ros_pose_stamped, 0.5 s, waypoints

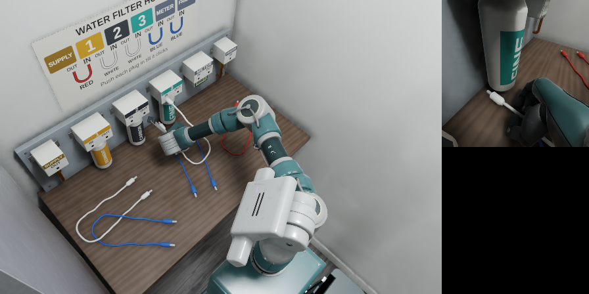R 671 -238 778, 47 7 -88, 15 -99 0, 7, tips 17 31 106, 18 62 108, 7 44 74, -10 40 66, -21 39 60. Base. Camera 29 258 1916, 34 -45 -83, -71 -70 9
pose: {position: {x: 0.6713, y: -0.2383, z: 0.7782}, orientation: {x: -0.967, y: -0.074, z: -0.245, w: 0.018}}
gripper: {position: 0.0069}
thumb: {thumb_x: 0.0173, thumb_y: 0.0311, thumb_z: 0.1064}
index: {index_x: 0.0177, index_y: 0.0625, index_z: 0.1079}
middle: {middle_x: 0.0066, middle_y: 0.0436, middle_z: 0.0738}
ring: {ring_x: -0.0099, ring_y: 0.0399, ring_z: 0.0656}
little: {little_x: -0.0213, little_y: 0.0389, little_z: 0.0595}
base: {forward: 0.0000, left: 0.0000, turn_left: 0.000}

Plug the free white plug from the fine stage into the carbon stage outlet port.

pose: {position: {x: 0.6717, y: -0.2380, z: 0.7759}, orientation: {x: -0.966, y: -0.074, z: -0.247, w: 0.021}}
gripper: {position: 0.0000}
thumb: {thumb_x: 0.0173, thumb_y: 0.0353, thumb_z: 0.1064}
index: {index_x: 0.0187, index_y: 0.0535, index_z: 0.1081}
middle: {middle_x: 0.0066, middle_y: 0.0442, middle_z: 0.0738}
ring: {ring_x: -0.0099, ring_y: 0.0401, ring_z: 0.0654}
little: {little_x: -0.0206, little_y: 0.0390, little_z: 0.0587}
base: {forward: 0.0001, left: 0.0001, turn_left: 0.000}
